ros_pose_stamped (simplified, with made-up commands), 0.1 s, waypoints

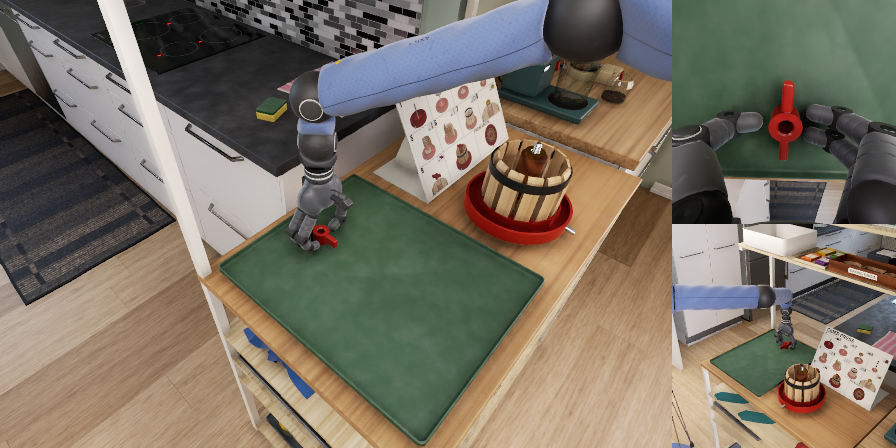R 915 -47 16, 0 0 -100, -24 97 0, 50, tips 0 -37 160, 15 35 161, -15 36 162. Base. Camera 295 295 736, 61 -38 -69, -53 -85 -1
pose: {position: {x: 0.9154, y: -0.0473, z: 0.0156}, orientation: {x: 0.118, y: -0.993, z: 0.000, w: 0.002}}
gripper: {position: 0.0502}
thumb: {thumb_x: 0.0000, thumb_y: -0.0372, thumb_z: 0.1601}
index: {index_x: 0.0152, index_y: 0.0355, index_z: 0.1614}
middle: {middle_x: -0.0152, middle_y: 0.0355, middle_z: 0.1616}
base: {forward: 0.0000, left: 0.0000, turn_left: 0.000}

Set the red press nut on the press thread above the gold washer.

pose: {position: {x: 0.9158, y: -0.0473, z: 0.0161}, orientation: {x: 0.113, y: -0.994, z: 0.002, w: -0.001}}
gripper: {position: 0.0406}
thumb: {thumb_x: 0.0000, thumb_y: -0.0312, thumb_z: 0.1591}
index: {index_x: 0.0152, index_y: 0.0305, index_z: 0.1604}
middle: {middle_x: -0.0152, middle_y: 0.0305, middle_z: 0.1606}
